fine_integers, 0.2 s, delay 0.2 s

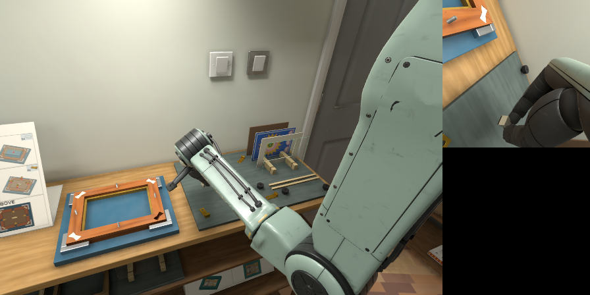R 546 -48 83, -3 -48 -87, 100 -1 -2, 0, tips 20 43 148, 22 65 150, 8 54 76, -14 52 68. Base. Camera 6 258 588, 71 -48 -52, -53 -85 5
54636,-4835,8269,19541,19402,-5275,0,1984,4343,14832,2200,6540,14987,790,5378,7627,-1356,5152,6759,0,0,0

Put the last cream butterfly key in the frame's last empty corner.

52859,5940,9142,15184,22611,-4321,0,2165,5571,14459,2402,5297,14511,786,5376,7660,-1355,5162,6818,-3,0,3
